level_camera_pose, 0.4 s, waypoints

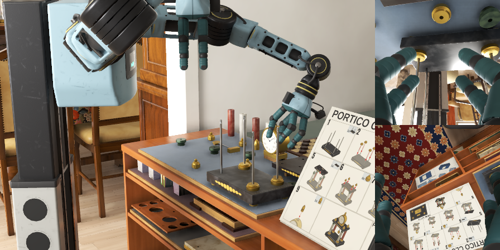R 8 179 1232, 0 100 0, 1 0 100, 112, tips 19 -66 131, 19 66 131, -19 66 131, -19 -66 131. L 245 470 1657, -49 85 -18, 36 0 -93, 45, tips 18 31 131, 19 -31 131, -19 -30 131, -19 31 131. Base. Camera 603, -1 25 97, 100 2 0
R502545558500600500501500600112t500500500i500500500m500500500r500500500 L561618664451585482536500407045t500500500i500500500m500500500r500500500 B500500500

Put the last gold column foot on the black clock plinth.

L556642660456586475549500413045
